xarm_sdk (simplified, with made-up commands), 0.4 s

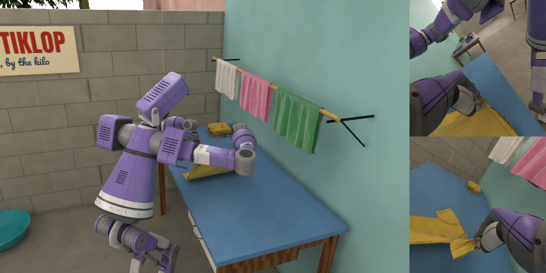R 478 -325 989, 7 2 -100, 94 33 7, 0, tips 13 46 122, 17 56 125, 3 56 125, -12 51 122. L 315 -152 944, -5 -6 -100, 59 81 -7, 0, tips 16 -45 122, 21 -58 125, 4 -55 124, -12 -53 122. Base. Camera -1021 -858 1804, 82 40 -42, 45 -89 3
right.set_servo_cartesian([478.0, -325.0, 989.5, 175.9, 0.5, 109.3])
right.set_gripper_position(0)
right.move_thumb(12.5, 45.9, 121.6)
right.move_index(17.1, 55.9, 125.3)
right.move_middle(3.2, 55.6, 124.6)
right.move_ring(-12.3, 50.7, 121.8)
left.set_servo_cartesian([315.3, -152.2, 944.2, -175.8, -0.2, 143.9])
left.set_gripper_position(0)
left.move_thumb(15.7, -44.6, 122.2)
left.move_index(20.7, -58.4, 124.5)
left.move_middle(3.8, -55.0, 123.9)
left.move_ring(-12.3, -53.1, 121.9)
base.move(0.0, 0.0, 0.0)

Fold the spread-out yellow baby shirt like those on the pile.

right.set_servo_cartesian([474.9, -327.8, 1035.5, 173.4, 0.4, 109.3])
right.move_thumb(18.5, 68.6, 109.2)
right.move_index(19.5, 37.5, 117.1)
right.move_middle(4.5, 47.3, 120.6)
right.move_ring(-12.4, 50.2, 121.8)
left.set_servo_cartesian([307.1, -162.4, 984.0, -173.2, -0.2, 145.9])
left.move_thumb(18.8, -69.4, 109.1)
left.move_index(19.9, -41.2, 117.4)
left.move_middle(4.3, -48.8, 121.0)
left.move_ring(-12.3, -53.0, 121.9)
base.move(-0.1, 0.2, 0.0)
